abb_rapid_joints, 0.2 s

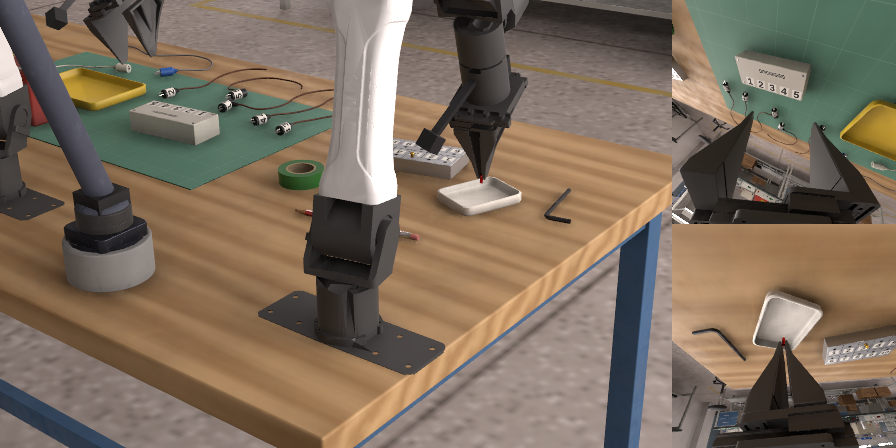R joints 11 11 110 38 90 0, 412 -232 864, 35 7 -94, -20 98 0, 5. L joints -20 0 107 59 65 -17, 351 343 938, 35 -32 -88, 7 95 -31, 75. Camera -702 -936 1398, 69 59 -42, 64 -77 -3
T_ROB_R: MoveAbsJ [10.8,11.4,109.8,38.1,89.7,-0.4], vmax, fine, tool0;
T_ROB_R: g_MoveTo 4.9;
T_ROB_L: MoveAbsJ [-19.9,0.2,106.6,59.3,65.3,-17.5], vmax, fine, tool0;
T_ROB_L: g_MoveTo 75.0;

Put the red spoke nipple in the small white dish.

T_ROB_R: MoveAbsJ [10.8,11.7,110.4,37.1,89.7,-0.4], vmax, fine, tool0;
T_ROB_R: g_MoveTo 2.2;
